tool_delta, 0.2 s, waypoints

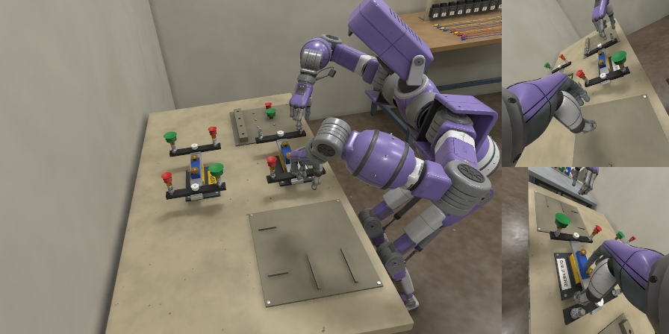R 131 670 1141, 0 100 -1, -53 -1 -85, 39, tips 15 10 124, 15 84 125, 7 44 74, -10 41 66. L 99 628 755, 0 100 0, 50 0 -87, 42, tips 15 -18 124, 24 -75 126, 6 -75 125, -10 -40 66. Base. Camera 825, -6 60 80, 100 9 0

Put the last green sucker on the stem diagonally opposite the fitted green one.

R459467510501500500501t500500500i499501500m500500499r500500499 L500500500500501501499t500500500i500499500m500500500r500500500 B500500500
